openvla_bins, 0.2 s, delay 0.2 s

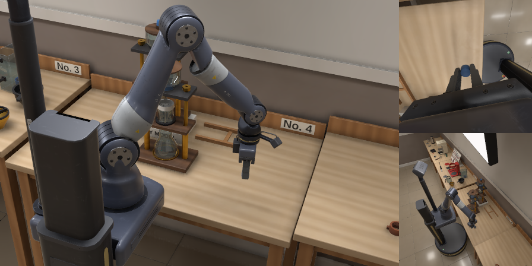R 143 121 1615, -3 84 55, -14 54 -83, 23. Base. Camera 1878, 4 -84 -55

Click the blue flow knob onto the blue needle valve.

105 90 122 130 113 119 1 128 128 128
